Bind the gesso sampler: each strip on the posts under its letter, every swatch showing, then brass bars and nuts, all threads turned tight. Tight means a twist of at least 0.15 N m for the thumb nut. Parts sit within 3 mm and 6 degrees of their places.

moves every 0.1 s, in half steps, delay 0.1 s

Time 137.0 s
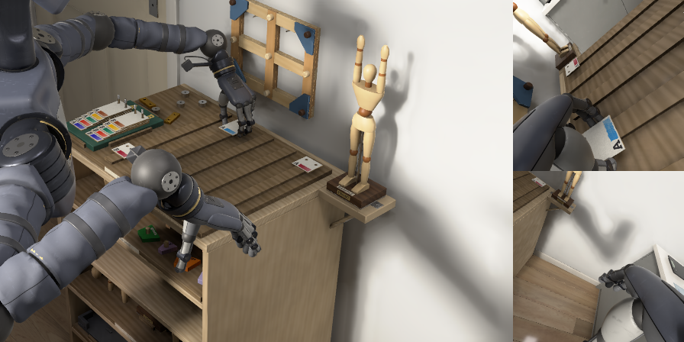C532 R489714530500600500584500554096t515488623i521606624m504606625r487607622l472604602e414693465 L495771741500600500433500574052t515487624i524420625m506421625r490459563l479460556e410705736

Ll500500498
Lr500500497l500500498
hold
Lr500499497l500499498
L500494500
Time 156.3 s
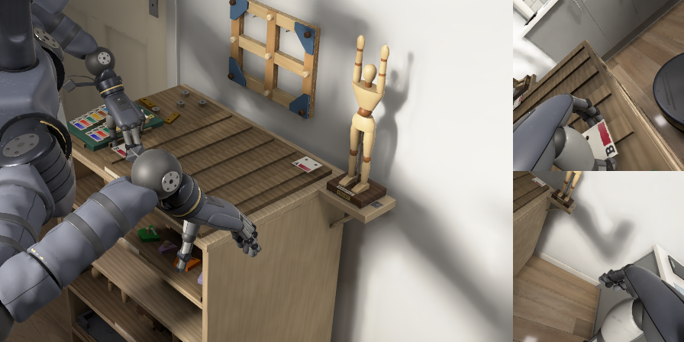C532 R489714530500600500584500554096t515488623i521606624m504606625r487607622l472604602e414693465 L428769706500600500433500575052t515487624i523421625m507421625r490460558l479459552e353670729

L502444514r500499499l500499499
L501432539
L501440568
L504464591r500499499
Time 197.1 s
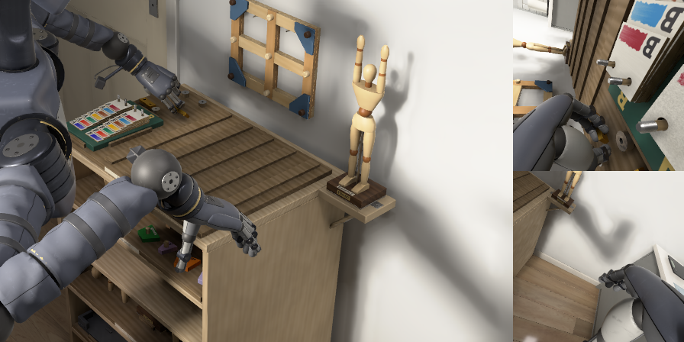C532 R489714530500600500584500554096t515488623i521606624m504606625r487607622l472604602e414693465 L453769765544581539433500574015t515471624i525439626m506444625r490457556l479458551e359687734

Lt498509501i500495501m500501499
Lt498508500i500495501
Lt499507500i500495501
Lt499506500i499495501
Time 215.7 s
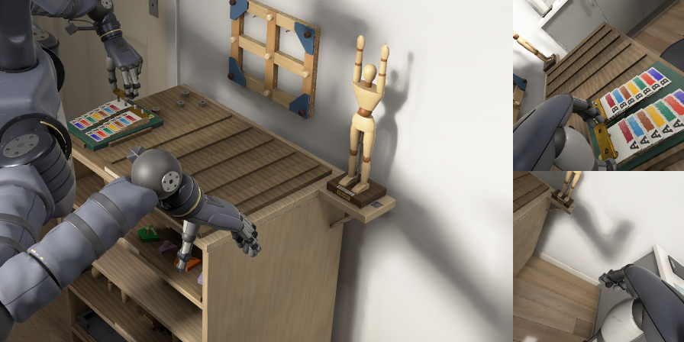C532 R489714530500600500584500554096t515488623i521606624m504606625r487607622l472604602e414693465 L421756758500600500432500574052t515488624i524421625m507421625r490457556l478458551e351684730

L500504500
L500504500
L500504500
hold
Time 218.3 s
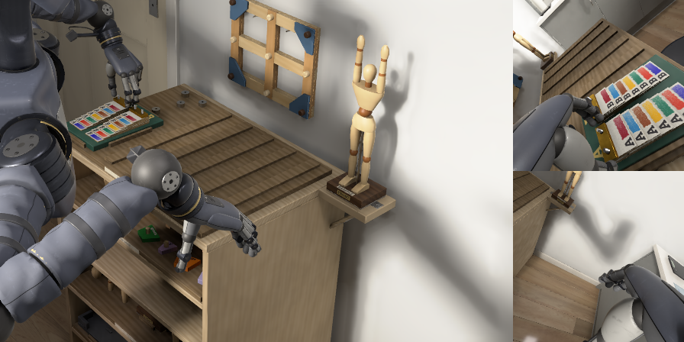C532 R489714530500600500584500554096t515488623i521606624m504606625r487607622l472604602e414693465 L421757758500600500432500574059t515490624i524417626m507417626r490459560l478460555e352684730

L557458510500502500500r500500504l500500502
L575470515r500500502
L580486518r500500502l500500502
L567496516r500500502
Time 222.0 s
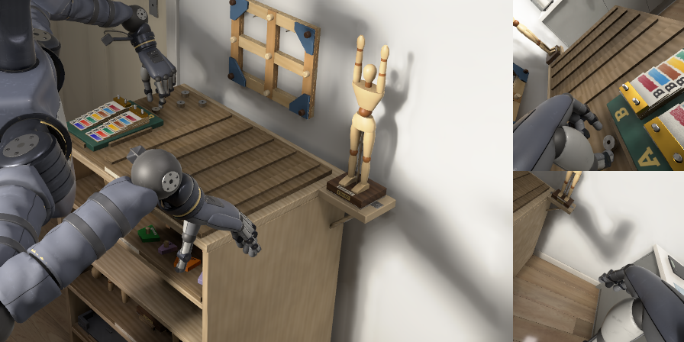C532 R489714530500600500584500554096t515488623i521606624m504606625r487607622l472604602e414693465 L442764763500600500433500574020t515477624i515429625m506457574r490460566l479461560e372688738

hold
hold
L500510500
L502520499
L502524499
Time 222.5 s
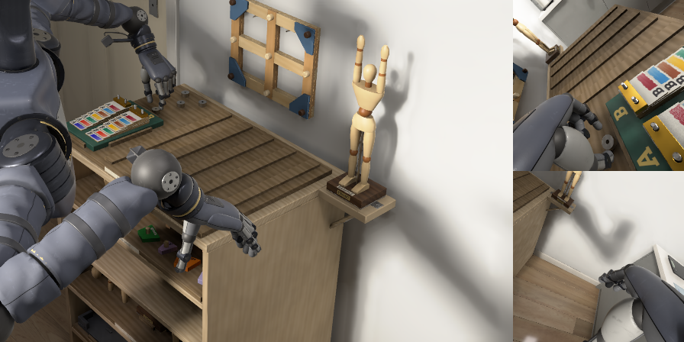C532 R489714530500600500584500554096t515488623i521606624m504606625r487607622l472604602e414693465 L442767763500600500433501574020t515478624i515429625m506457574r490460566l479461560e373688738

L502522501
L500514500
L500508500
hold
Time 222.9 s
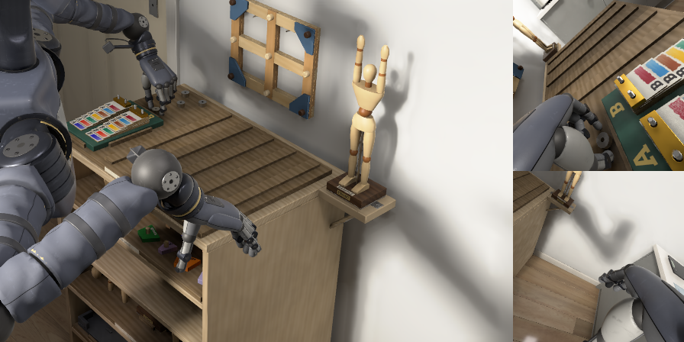C532 R489714530500600500584500554096t515488623i521606624m504606625r487607622l472604602e414693465 L443770763500600500433500574020t515478624i515429625m506457574r490460566l479461560e375689738

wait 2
Lt500494500i500505500
hold
Lt500495500i500505500
Lt500496500i500505500
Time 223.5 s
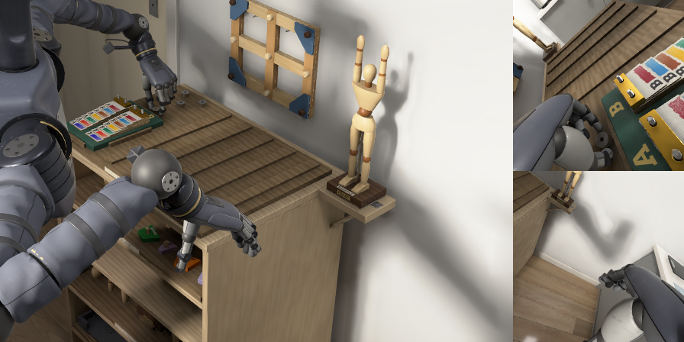C532 R489714530500600500584500554096t515488623i521606624m504606625r487607622l472604602e414693465 L443770763500600500433500574013t515473624i516433625m506457574r490460566l479461560e375689738

Lt500496500i500505500
Lt500496500i500505500
Lt500497499i500504499
Lt500492497i501509497m500500498r500500498l500500498
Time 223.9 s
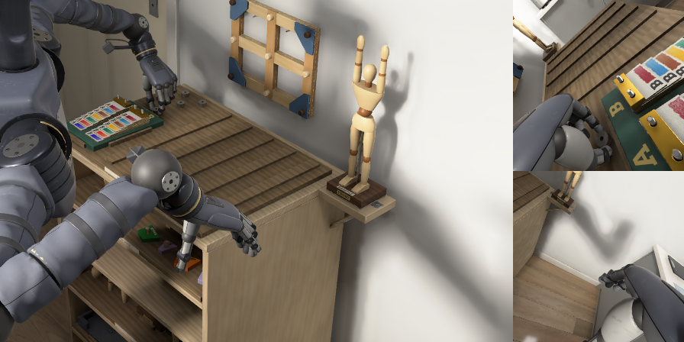C532 R489714530500600500584500554096t515488623i521606624m504606625r487607622l472604602e414693465 L443770763500600500433500574009t515471625i515436626m506457574r490460566l479461560e375689738

Lt501486495i502513495m500500497r500500497l501500497
Li502513496m500500497r500500497
Lt502485496i502513496m500500497r500500497l501499497
Lt502486496m500500497r500500497
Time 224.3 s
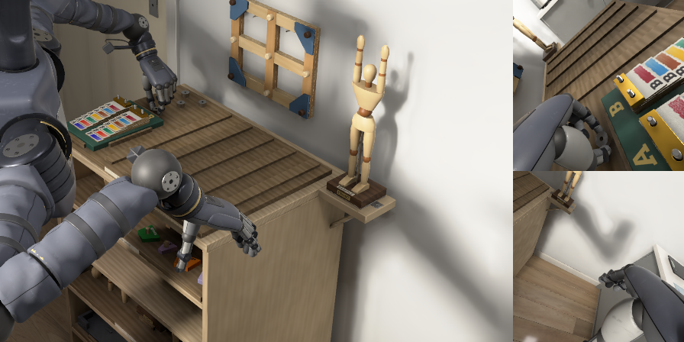C532 R489714530500600500584500554096t515488623i521606624m504606625r487607622l472604602e414693465 L443770763500600500433500574008t514469624i516438625m506456571r490460563l479460556e375689738

Lm500500497r500500497l500500498
Lm500500497r500500497l500500498
hold
L499498498m500500497r500499497l500499498
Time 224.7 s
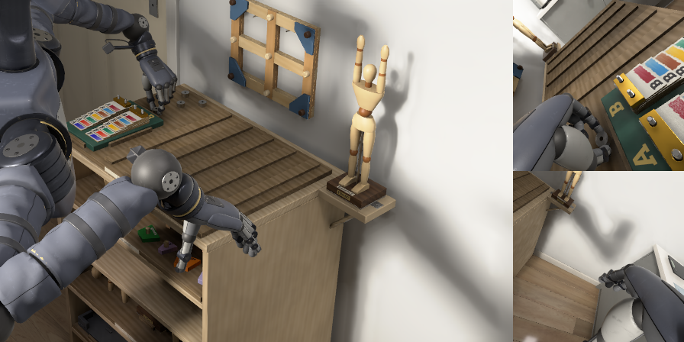C532 R489714530500600500584500554096t515488623i521606624m504606625r487607622l472604602e414693465 L443770763500600500433500574008t514469624i516438625m506456567r490460559l479460553e375689738

L499494498
L500490500m500500497l500499498
L500486500r499499499
L500482500
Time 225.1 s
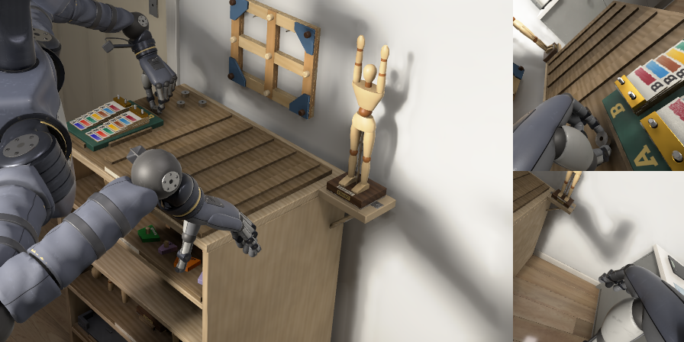C532 R489714530500600500584500554096t515488623i521606624m504606625r487607622l472604602e414693465 L443768763500600500433500574008t514469624i516438625m506456564r490459557l478459551e374689738

L500478500501498502500m500499499r500499499
L500474500500488500500
L498472501500472500500
L494470500500458500500
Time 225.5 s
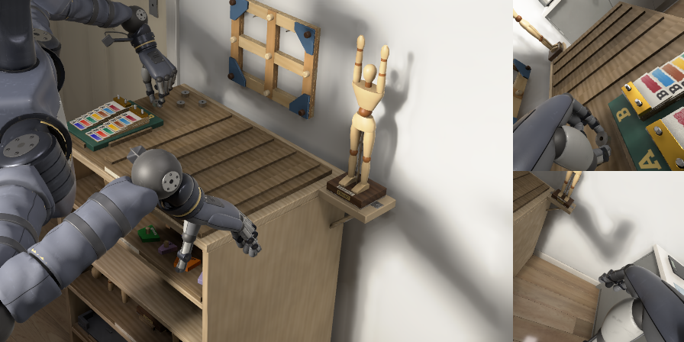C532 R489714530500600500584500554096t515488623i521606624m504606625r487607622l472604602e414693465 L443763763500600500426500567008t514469624i516438625m506455563r490458556l478459551e369687737

L491466498500450500500e439488483
L489466499500442500500
L487468498499436498500
L480474497500430500500
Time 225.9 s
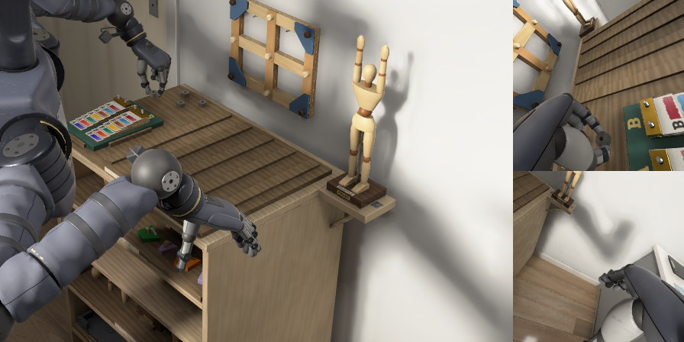C532 R489714530500600500584500554096t515488623i521606624m504606625r487607622l472604602e414693465 L440756763500600500405500530008t514469624i516438625m506455563r490458556l478459551e356683732

L475476499500426500500
L473482500500428500500
L474488497500436500500t503486497r499499499
L479492498500442500500
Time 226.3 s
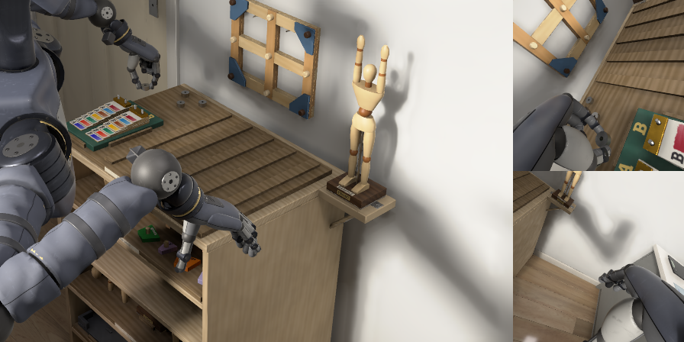C532 R489714530500600500584500554096t515488623i521606624m504606625r487607622l472604602e414693465 L435752762499600501402500478008t515469624i516438625m506455563r490458556l478459551e346673726

L480496497499446498500e497446484
L480498497499448498500e496466487
L479498498498448501500e490486488
L475500499498444501500e485506490
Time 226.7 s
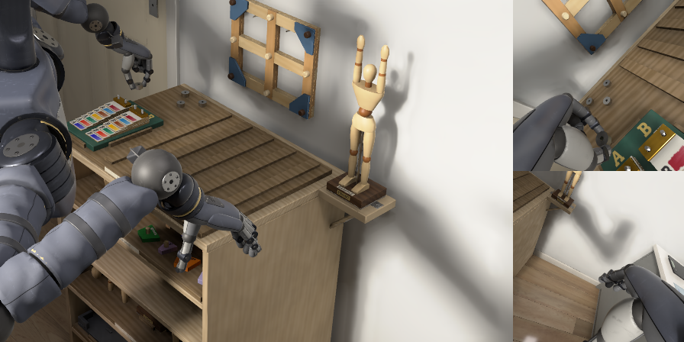C532 R489714530500600500584500554096t515488623i521606624m504606625r487607622l472604602e414693465 L430752762500600500418500442008t515469625i515438625m506455563r489457556l478459551e345665723

L471500500500434500500e476522490
L469500501502428499500
L469502501502430499500
L471506500500434500500
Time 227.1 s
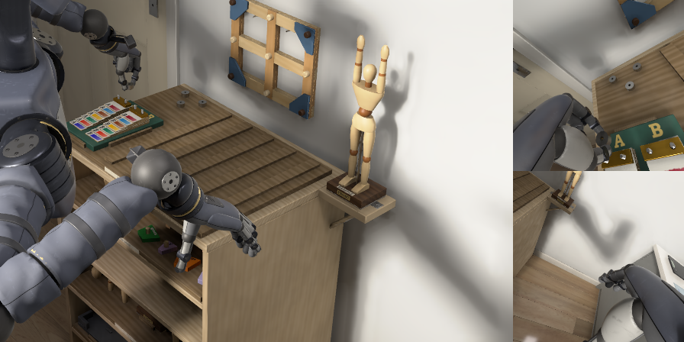C532 R489714530500600500584500554096t515488623i521606624m504606625r487607622l472604602e414693465 L423752762500600500456500410008t515469625i515438625m506455563r489457556l478459551e341669721

L475508499500440500500
L481508499500450500500
L485510500500458500500
L489510499500470500500
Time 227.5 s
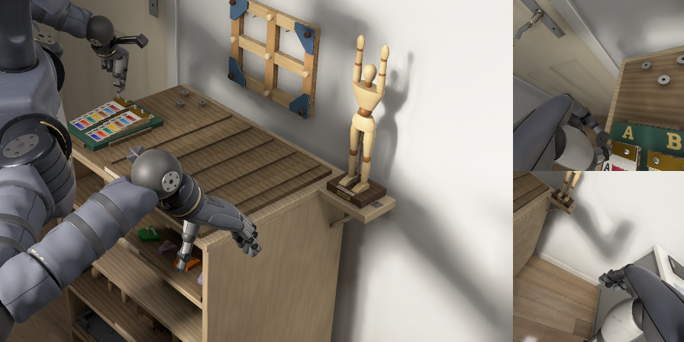C532 R489714530500600500584500554096t515488623i521606624m504606625r487607622l472604602e414693465 L419754762501600501494501400008t515469625i515438625m506455563r489457556l478459551e344672724

L493510498
L498508499
L498504501499500502500
hold
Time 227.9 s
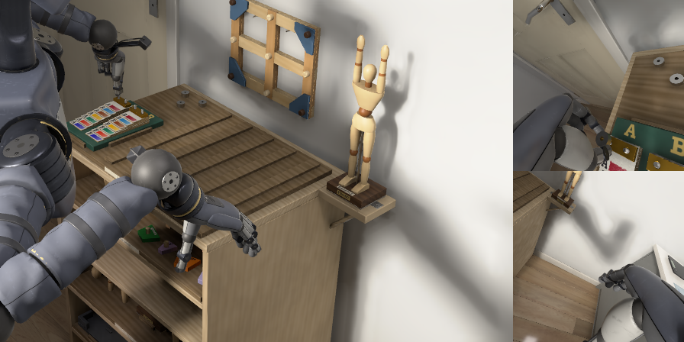C532 R489714530500600500584500554096t515488623i521606624m504606625r487607622l472604602e414693465 L418755762500600500500500400008t515469625i515438625m506455563r489457556l478459551e345673725

L500498500500500500500
hold
L500500500
L498504499
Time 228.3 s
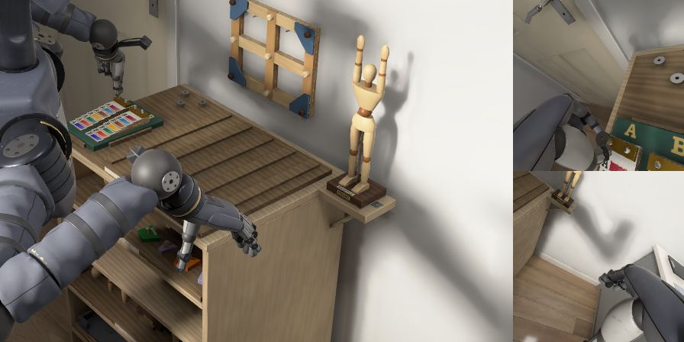C532 R489714530500600500584500554096t515488623i521606624m504606625r487607622l472604602e414693465 L418755762500600500500500400008t515469625i515438625m506455563r489457556l478459551e345672725

L498506499
L498504501
L500504500
L500504500
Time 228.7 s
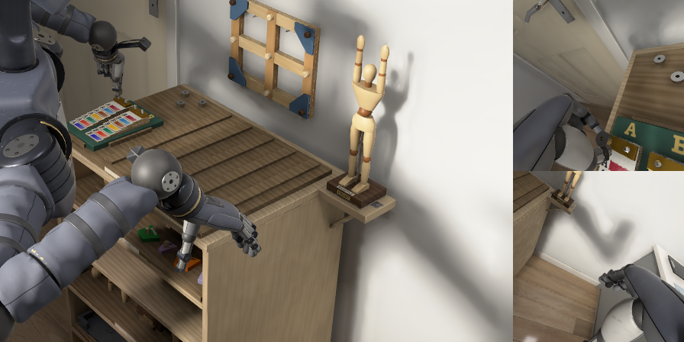C532 R489714530500600500584500554096t515488623i521606624m504606625r487607622l472604602e414693465 L417756761500600500500500400008t515469625i515438625m506455563r489457556l478459551e345673725

L500504500
L500504500
L500504500
hold
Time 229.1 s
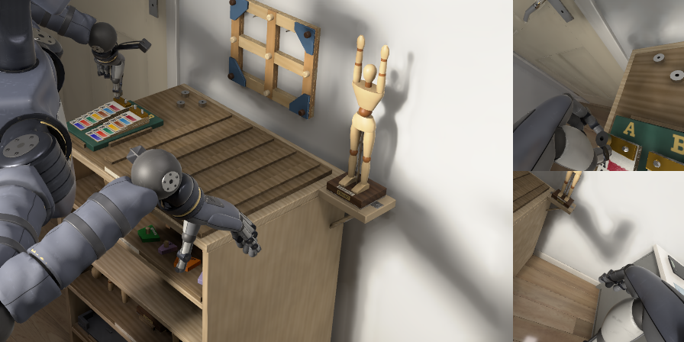C532 R489714530500600500584500554096t515488623i521606624m504606625r487607622l472604602e414693465 L418757761500600500500500400008t515469625i515438625m506455563r489457556l478459551e346673725

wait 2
L500502500
hold
L500504500
L500504500500508500500
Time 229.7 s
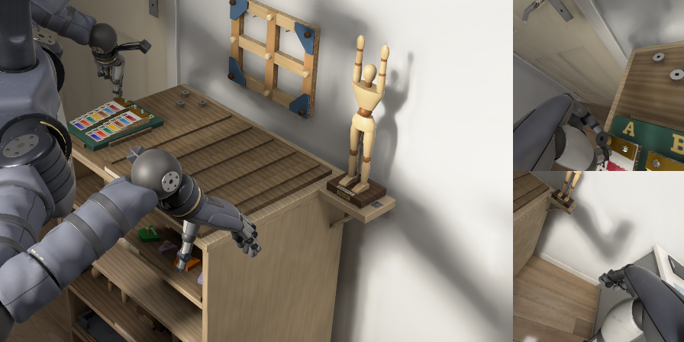C532 R489714530500600500584500554096t515488623i521606624m504606625r487607622l472604602e414693465 L418758761500600500500500400008t515469625i515438625m506455563r489457556l478459551e346673725

L500502500500546500500e473486479
L501500502500586500500
L500500500500594500500
L500500500500586500500
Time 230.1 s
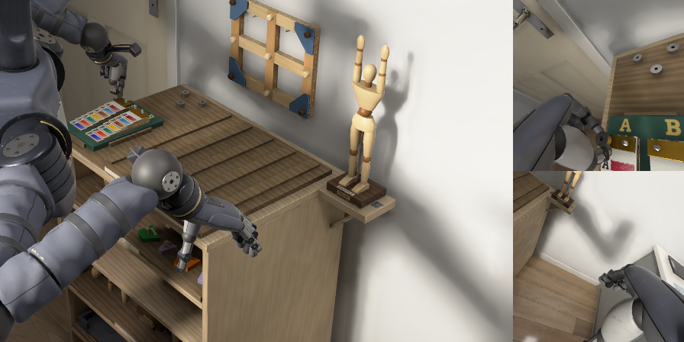C532 R489714530500600500584500554096t515488623i521606624m504606625r487607622l472604602e414693465 L417758762500600500459500409008t516469625i515438625m506455563r489457556l478459551e341667720

L500502500498574499500t500487495
L500500500499554498500e538442503
L500500500500536500500
L499500502500528500500
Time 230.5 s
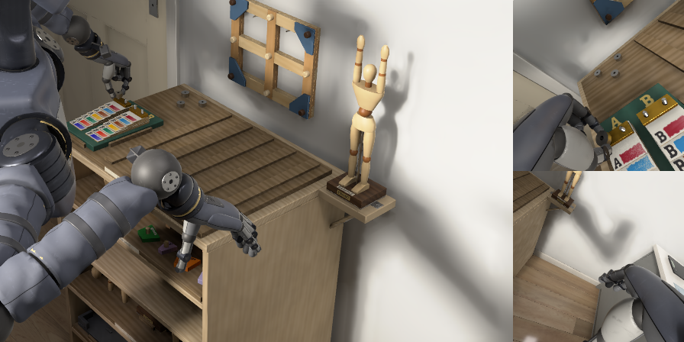C532 R489714530500600500584500554096t515488623i521606624m504606625r487607622l472604602e414693465 L418758762500600500421500438008t516469624i515438625m506455563r489457556l478459551e349654720

L501500502502526499500
L500498500500526500500
L500500500499526498500e574466512
L500500500500528500500e548486509
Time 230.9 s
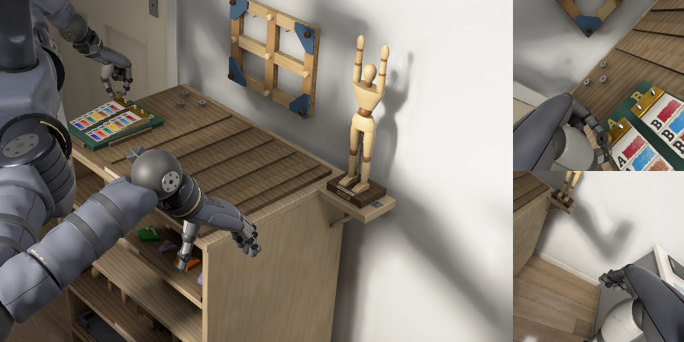C532 R489714530500600500584500554096t515488623i521606624m504606625r487607622l472604602e414693465 L418758762500600501410500456008t516469624i515438625m506455563r489457556l478459551e365644723

L500498500500536500500
L502500501500566500500
L502500501500594500500t499486496
L502500499498608501500
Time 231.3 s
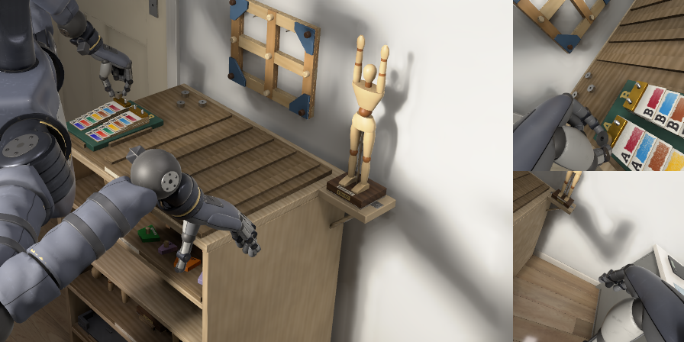C532 R489714529500600500584500554096t515488623i521606624m504606625r487607622l472604602e414693465 L418758762500600501400500495008t516470624i515438625m506455563r489457556l478459551e377644727

L500500500498612501500
L500500500498612501500
L500500500501610502500
L500500500500610500500e535544521
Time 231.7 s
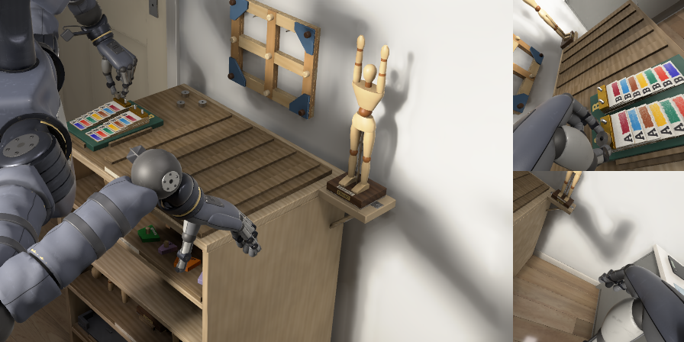C532 R489714530500600500584500554096t515488623i521606624m504606625r487607622l472604602e414693465 L418758762500600500429500570008t515469624i515438625m506455563r489457556l478459551e385654733

L500500500500600500500
L500500500500560500500
hold
hold
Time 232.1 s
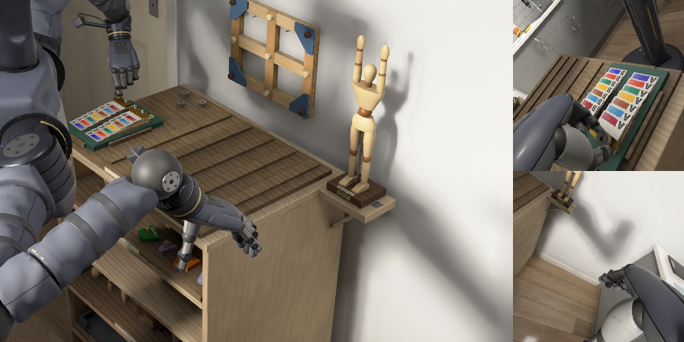C532 R489714530500600500584500554096t515488623i521606624m504606625r487607622l472604602e414693465 L418758761500600500479500598008t515469624i515438625m506455563r489457556l478459551e390659735

hold
Lt501491498i502510497
L500500500500492500500t500497499i500503499
L500500500500454500500t500501500i500499500
